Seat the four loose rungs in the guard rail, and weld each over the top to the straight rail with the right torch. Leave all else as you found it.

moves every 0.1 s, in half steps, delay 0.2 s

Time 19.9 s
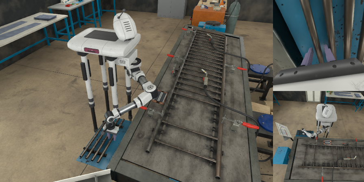C536 R445809519499600499406500535037e522727562

R500500500500500500463
hold
hold
hold
hold
hold
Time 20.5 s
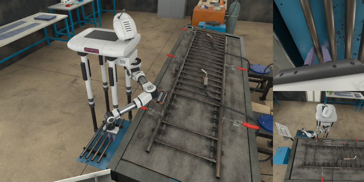C536 R445809519499600499406500535020e522727562

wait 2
R500468500
R500434500
R500404500
R503392499500498500500
R516388501500496500500
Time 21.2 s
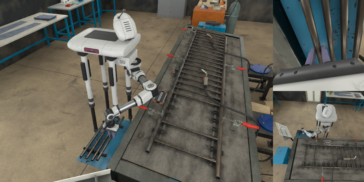C536 R445797519499600499406500535020e523721563

R532394506500492500500
R557412510500484500500
R581432513500478500500
R598456516502472501500
R607476517503470499500
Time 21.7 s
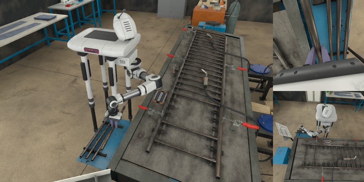C536 R457772521499600499403499525020e533707571

R610488517501470498500
R611492515501468498500
R612496513503466499500
R611500511502466501500
R610504509502466501500
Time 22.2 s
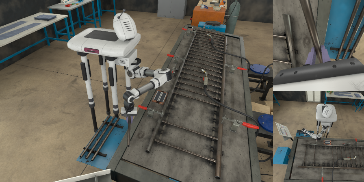C536 R486768525499600500400499495020e552703588

R611506508502464501500
R610508505504462500500
R608512501504462500500e532516546
R606514500503462502500e528518541
R604516499503462502500
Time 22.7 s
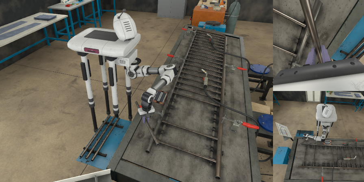C536 R516771527498600502408499462020e563705603

R600518499502462501500
R598518498502462501500
R599518496503462502500
R598518495503462502500
R598520495503462502500
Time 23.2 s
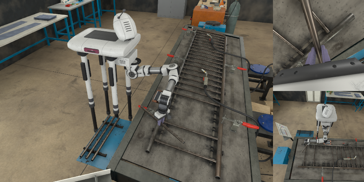C536 R543776526494600503427498432020e568709611

R598520495503462502500
R596520497503462502500
R592518496502464501500
R576514496502470501500
R556510497503478499500
